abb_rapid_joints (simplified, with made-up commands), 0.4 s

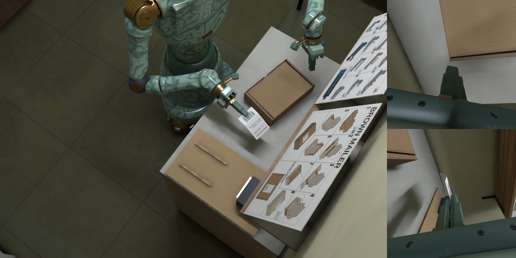R joints 23 28 -47 115 -22 -58 -8, 551 -125 140, 98 13 -12, 12 1 99, 0. L joints 73 49 -68 103 88 -86 -37, 569 216 148, 42 -19 -89, -81 35 -46, 0. Torso joints 332. Base. Camera 1003 -632 1725, -31 18 -93, 61 79 -5
T_ROB_R: MoveAbsJ [23.2,28.5,-46.7,114.9,-21.7,-58.1,-7.6], v10, fine, tool0;
T_ROB_R: g_MoveTo 0.1;
T_ROB_L: MoveAbsJ [72.7,48.5,-67.8,102.8,87.6,-85.6,-37.1], v10, fine, tool0;
T_ROB_L: g_MoveTo 0.0;
Set_torso [332.1];
Set_base [0.0,0.0,0.0];

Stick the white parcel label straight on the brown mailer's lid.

T_ROB_R: MoveAbsJ [19.2,11.3,-53.3,112.4,-31.5,-71.3,-7.7], v300, fine, tool0;
T_ROB_R: g_MoveTo 0.3;
T_ROB_L: MoveAbsJ [72.7,48.5,-67.8,102.8,87.5,-85.6,-37.1], v10, fine, tool0;
